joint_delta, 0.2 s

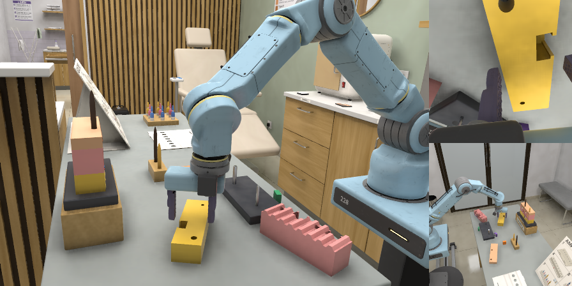R joints -1 46 15 85 -30 60 -61, 640 96 48, 0 -1 -100, 91 -42 0, 61. Torso joints 503. Camera 832 620 360, -34 -89 -30, -94 35 3

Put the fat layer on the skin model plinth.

R500518498502505481511500
